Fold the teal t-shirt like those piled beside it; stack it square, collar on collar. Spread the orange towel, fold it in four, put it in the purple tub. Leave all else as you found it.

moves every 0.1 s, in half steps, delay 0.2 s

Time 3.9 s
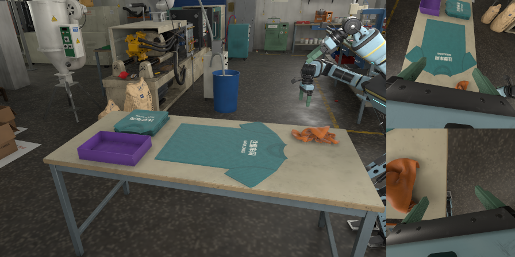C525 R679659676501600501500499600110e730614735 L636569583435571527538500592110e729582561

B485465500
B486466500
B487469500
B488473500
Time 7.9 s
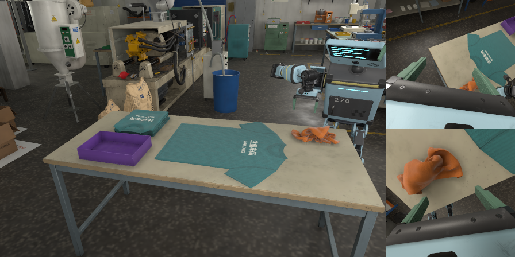C525 R666659636500600501413499549110e639614706 L725569553445571456438500578110e792582623

B501475541
B501478537
B500480533
B500483529
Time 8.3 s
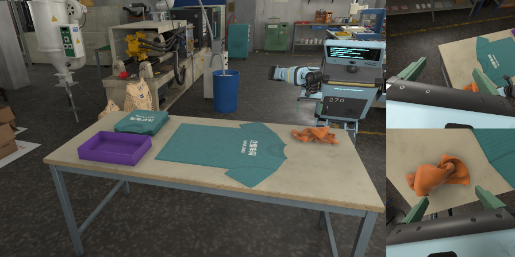C525 R668659626500600501407499537110e633614692 L738569552451571449428500569110e795582630

B500486524
B500488519
B500491515
B500494510
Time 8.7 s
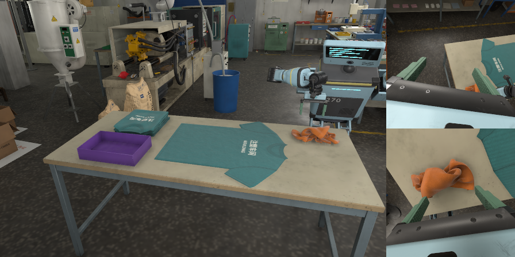C525 R670659620499600501404499528110e630614685 L747569553456571445422500563110e796582635

hold
B500499501
B501498500
B501496500
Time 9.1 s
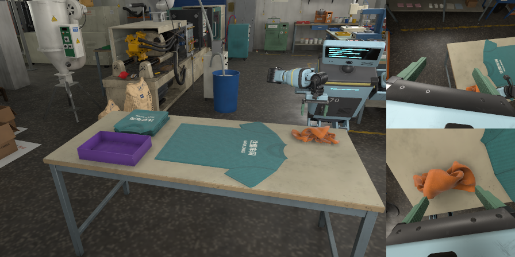C525 R671659619499600501404499527110e629614683 L748569553457571444421500561110e796582636

B500494500
B500492500
B500489500
B501487500
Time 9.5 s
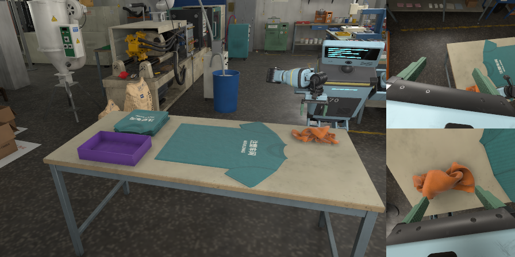C525 R668659619499600501404499527110e626614683 L746569554457571444421500561110e794582636

B501486500
B501484500
B501482500
B501481500
